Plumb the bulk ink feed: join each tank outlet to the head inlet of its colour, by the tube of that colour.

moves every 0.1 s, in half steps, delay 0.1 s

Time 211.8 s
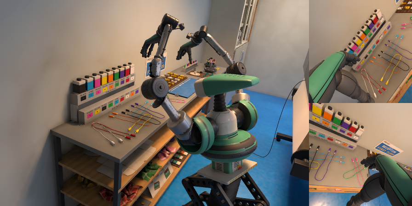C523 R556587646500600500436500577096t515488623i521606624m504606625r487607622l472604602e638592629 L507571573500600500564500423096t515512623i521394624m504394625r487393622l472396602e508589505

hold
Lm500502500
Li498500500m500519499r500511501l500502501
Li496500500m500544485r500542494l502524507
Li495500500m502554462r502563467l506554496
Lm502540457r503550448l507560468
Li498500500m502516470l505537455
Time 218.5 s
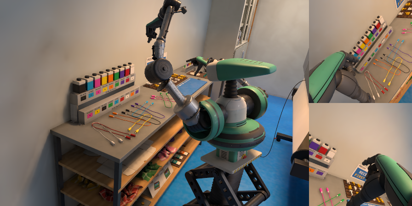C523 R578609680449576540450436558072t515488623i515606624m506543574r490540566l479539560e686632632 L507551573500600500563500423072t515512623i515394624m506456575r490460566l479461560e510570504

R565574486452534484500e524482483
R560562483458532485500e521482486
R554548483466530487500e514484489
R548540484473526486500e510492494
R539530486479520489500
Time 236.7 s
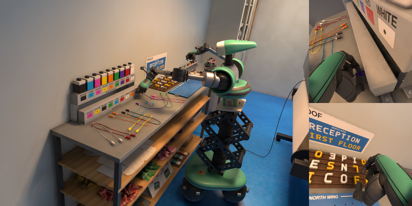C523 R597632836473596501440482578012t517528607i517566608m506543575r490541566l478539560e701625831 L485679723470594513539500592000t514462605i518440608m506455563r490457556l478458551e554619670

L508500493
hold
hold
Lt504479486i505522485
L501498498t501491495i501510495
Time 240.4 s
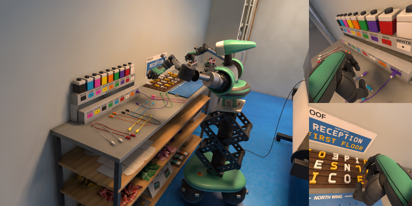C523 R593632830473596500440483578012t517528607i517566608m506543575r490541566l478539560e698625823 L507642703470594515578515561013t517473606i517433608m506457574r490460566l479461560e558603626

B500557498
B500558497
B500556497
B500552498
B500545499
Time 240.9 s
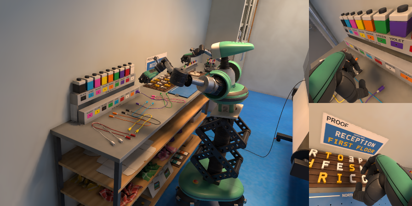C523 R580632804473596501441482579012t517528607i517566608m506543575r490541566l478539560e685625797 L492643677471594516579514560013t517473606i517433608m506457574r490460566l479461560e544603601

B500535499
B501522499
B500510499
hold
L505496507500500500500
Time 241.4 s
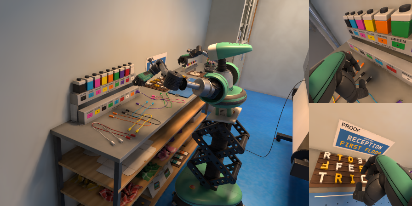C523 R572631789473596502441482579012t517528607i517566608m506543575r490541566l478539560e678625782 L484643663471594517579514560013t517473606i517433608m506457574r490460566l479461560e536603587

hold
hold
hold
hold
hold
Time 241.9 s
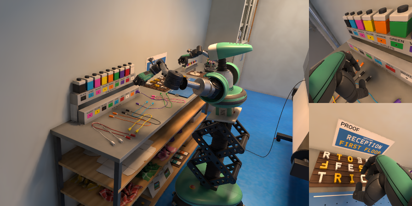C523 R573632790473596501441482579012t517528607i517566608m506543575r490541566l478539560e678625782 L485643664471594517579514560013t517473606i517433608m506457574r490460566l479461560e536603587

hold
hold
hold
L493504487500498500500
L484508474503496499500
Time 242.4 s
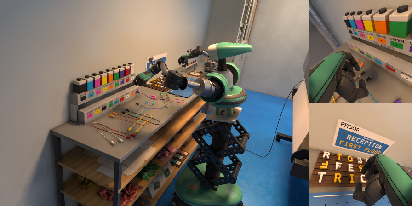C523 R573632790473596501441482579012t517528607i517566608m506543575r490541566l478539560e678625782 L485643664471594517579514560013t517473606i517433608m506457574r490460566l479461560e536603587

L469516451504492497500
L458524429505490498500
L450532418506488496500
L445534414506486496500e525524455
L445538414505486498500e524520458
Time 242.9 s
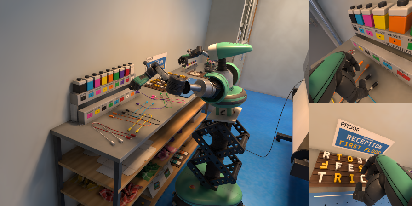C523 R573632790473596501441482579012t517528607i517566608m506543575r490541566l478539560e678625782 L476648650472594518575510566013t517473606i517433608m506457574r490460566l479461560e540609578

L446542416507486499500e523520464
L447548419507486499500
L445552423507488499500
L448562431506488496500
L451566441505488498500
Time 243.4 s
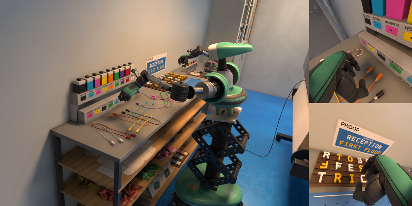C523 R573632790473596501441482579012t517528607i517566608m506543575r490541566l478539560e679624782 L462660629472594521567504575013t517473606i517433608m506457574r490460566l479461560e545615570

L462566460504490500500
L472560477504492502500
L484544492502496501500
L491526500
L496510503
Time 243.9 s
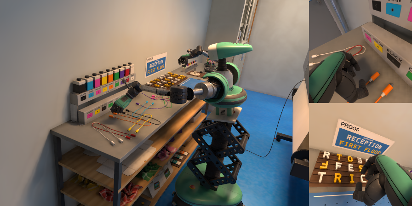C523 R573632790473596501441482579012t517528607i517566608m506543575r490541566l478539560e678625782 L452676619471593522561500580013t517473606i517433608m506457574r490460566l479461560e544618571

hold
hold
hold
L500500500
L496504503500506500500t500501500i500499500
L489510508502514501500
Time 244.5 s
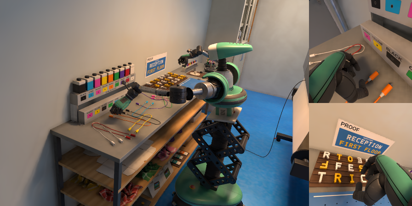C523 R573632790473596501441482579012t517528607i517566608m506543575r490541566l478539560e678625782 L452677619471593522561500579013t517473606i517433608m506457574r490460566l479461560e543619571

L481520511503524504500e501500498
L475528514504532505500
L477534515504528505500
L483538511503518504500
L489536508t500499500i500501500
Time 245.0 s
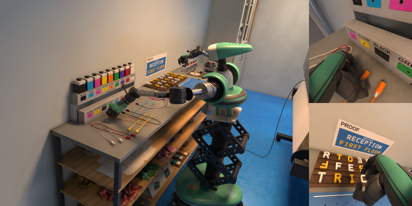C523 R573632790473596501441482579012t517528607i517566608m506543575r490541566l478539560e678625782 L446684623474592531577500564014t517474606i517432608m506457574r490460566l479461560e543620572

L495524506t500496499i500504499m500500499r500500499l500500499
L498512504t500499500i500501500m500500501r499500500l501500500
Lt500497499i500503499m500500499r500500499l500500499
Lt500500501i500501500m500500501r500500501l500500501
L500500500t500499500i500502500m500499500r500500501l500499500
hold
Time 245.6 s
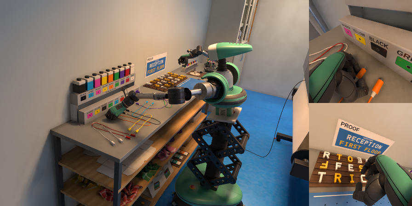C523 R573632790473596501441482579012t517528607i517566608m506543575r490541566l478539560e678625782 L445689624474591531578500563010t517471606i518435607m506457574r490460566l478461559e542621573

Lt500496500i500505500
Lm500500501
Li500505500l500501500
Lt500500499i500501499
Lt501498498i501503498m500500498r500500498l501500499
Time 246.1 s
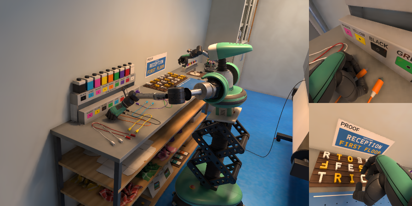C523 R573632790473596501441482579012t517528607i517566608m506543575r490541566l478539560e678625782 L445689624474591531578500563005t517468606i518439608m506456574r490460566l478461559e542621574

Lt501495498i501505497m500500497r500500497l501500497
Lt500498499i500502499m500500497r500500497
Lt500498500i500503500m500500497r500500497l501500497
Lt500497500m500500497r500500497
L500498500m500500497r500500497l500500498
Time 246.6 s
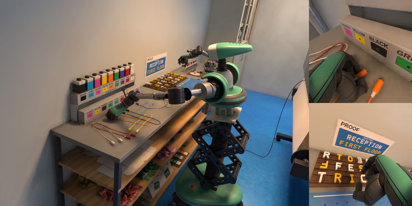C523 R573632790473596501441482579012t517528607i517566608m506543575r490541566l478539560e678625782 L445689624474591531578500563004t518467606i518440608m507456570r490460562l479461556e542621574

Lt500497499i500504498m500500497l500499498
hold
Li501504498m500500497r500499499l500499499
hold
hold
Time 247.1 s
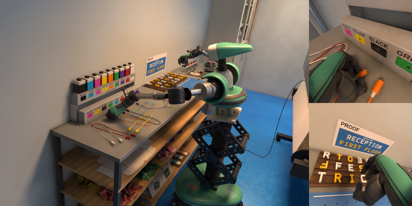C523 R573632790473596501441482579012t517528607i517566608m506543575r490541566l478539560e678625782 L445689624474591531578500563003t517467606i518441608m507456566r490460560l479460553e542621573

L500484500t501493497i501507497m500500501r500499499
L502466501t502489494i502511494m500499500
L504438505t502486493i502513493m500499499r500499498l500499499
L508416511m500499498l500499498
L515400523500498500500t502486494i503514492e505472496
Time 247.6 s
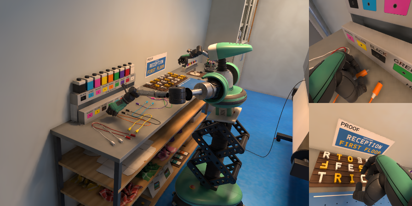C523 R573632790473596501441482579012t517528607i517566608m506543575r490541566l478539560e678625782 L446680625474591531578501563001t517465605i518442608m507455565r490458558l478459553e543620572

L522400536500496500500m500500499r499499499
L533408550500496500500t503484492i504516490m500500499r499499499
L541422561499496497500t504481489i504519487
L548436574499496497500t504478487i505521485r500499499
L552450583498496499500t505476485i506523483e479470532
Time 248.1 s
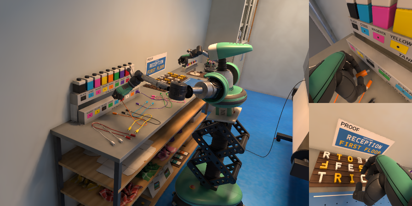C523 R573632790473596501441482579012t517528607i517566608m506543575r490541566l478539560e678625782 L454656637473592530575500566001t517465605i518443608m507455563r490458557l478458551e543614573

L557464587500496500500t505474482i506524480
L559476591500496500500
L561488592500496500500t505476484i506523482
L561496592499496497500t505478487i505521484m500500499l500499499e474480561
L558504593499496497500t504482490i504518488m500499498r500499498e474480568
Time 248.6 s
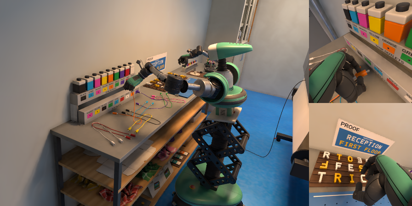C523 R573632790473596501441482579012t517528607i517566608m506543575r490541566l478539560e678625782 L469649660472592529573501569000t516464605i518442608m507455563r490457556l478458551e537608584

L558508593500496500500t504487493i503515491l500499499e476482573
L556520592500496500500t504489494i503513492e479490581
L554526593m500500501e482494583
L547540589499496497500i503512492r500500501l501501501
L539554583
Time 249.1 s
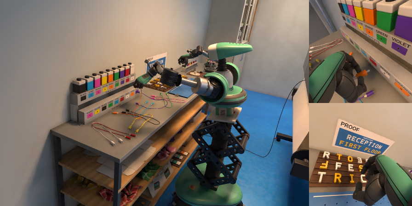C523 R573632790473596501441482579012t517528607i517566608m506543575r490541566l478539560e678625782 L484654684471592527570501571002t518465605i518443608m507454562r490456555l478457550e531604603

L526570572500498500500
L516582557500498500500
L504580540e498532548
L496568525t503487494i503514491e500526536
L495546511t503484492i504516489
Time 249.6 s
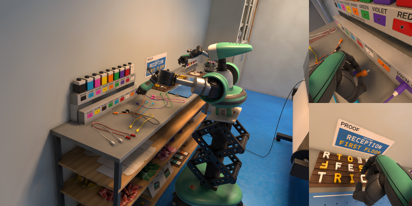C523 R573632790473596501441482579012t517528607i517566608m506543575r490541566l478539560e678625782 L489673700471592526568501573002t518465605i519443608m507454562r490456556l478458551e529612623

L496528503
L497512501t503488495i503512492
hold
hold
hold
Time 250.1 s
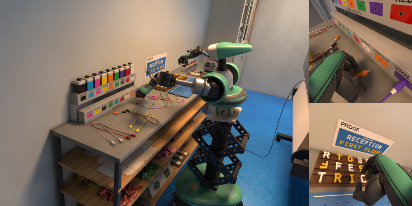C523 R573632790473596501441482579012t517528607i517566608m506543575r490541566l478539560e678625782 L488679701471592526569501573002t517465605i518443608m507454562r490456556l478458551e529615625

hold
hold
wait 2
L492498503499488497500
L483498507496478494500
L475500514496474491500
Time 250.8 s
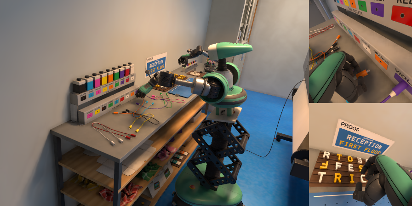C523 R573632790473596501441482579012t517528607i517566608m506543575r490541566l478539560e678625782 L486679701471593524564500576002t517465605i519443608m507454562r490456556l478458551e529615626

L469500516495476493500
L473498513497484496500
L481498511
L486498506
L487498507
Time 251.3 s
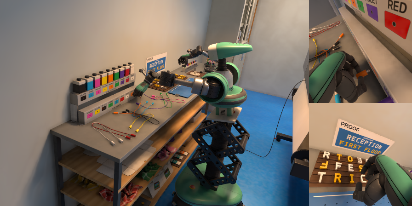C523 R573632790473596501441482579012t517528607i517566608m506543575r490541566l478539560e678625782 L480679705473595518553499585002t517465605i519443608m507454562r490456556l478458551e531618638

L490500506
L493500505
L494498504500498500500
L493498505500496500500
L489500508501486503500t503485493i503515490
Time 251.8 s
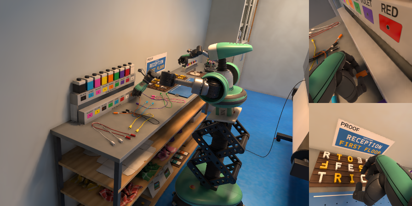C523 R573632790473596501441482579012t517528607i517566608m506543575r490541566l478539560e678625782 L478679706473595518552499585002t517465605i519443608m507454562r490456556l478458551e532619640

L487500512501480503500t505482491i504517488
L488500510500484500500t506480489i505519485
L490500506500494500500t507477487i505521483
Lt508475485i506523481
Lt508474484i507524480
